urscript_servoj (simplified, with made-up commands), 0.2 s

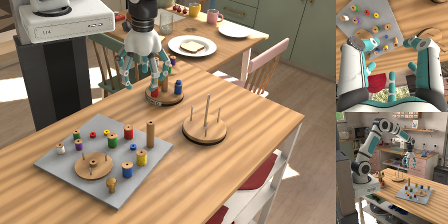R joints -12 29 92 0 59 -27, 619 120 267, 0 0 -100, 77 63 0, 92, tips 0 -56 147, 51 -16 147, 31 43 147, -31 43 147, -51 -16 147. Torso joints 724. Base. Camera 1370 -234 754, -69 41 -59, 48 88 5
servoj([-0.2109, 0.4984, 1.6080, -0.0013, 1.0374, -0.4754])
rq_move(106)
set_thumb([0.000, -0.056, 0.147])
set_index([0.051, -0.016, 0.147])
set_middle([0.031, 0.043, 0.147])
set_ring([-0.031, 0.043, 0.147])
set_little([-0.051, -0.016, 0.147])
set_torso([0.724])
set_base([0.000, 0.000, 0.0000])

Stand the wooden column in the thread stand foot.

servoj([-0.2271, 0.5474, 1.5661, -0.0040, 1.0231, -0.3094])
rq_move(129)
set_thumb([0.000, -0.054, 0.147])
set_index([0.051, -0.016, 0.146])
set_middle([0.031, 0.042, 0.147])
set_ring([-0.031, 0.043, 0.146])
set_little([-0.051, -0.016, 0.146])
